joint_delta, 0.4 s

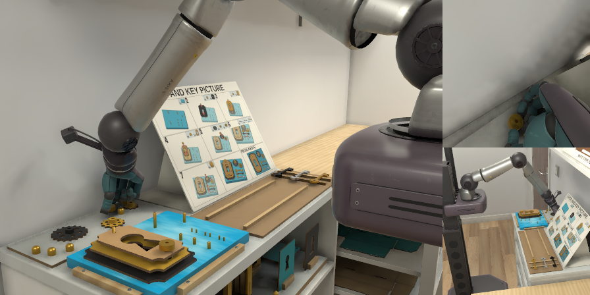R joints 8 69 20 79 85 -40 -39, 694 -23 10, 21 12 -97, 50 -87 0, 16, tips 17 25 106, 17 69 108, 6 43 74, -10 40 66, -21 39 60. Torso joints 791. Base. Camera 7 582 346, 53 -82 -22, -84 -55 0

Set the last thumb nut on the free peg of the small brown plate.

R498508497496494502507495t500499500i501492500m500500500r500500500l500500500 B500500500
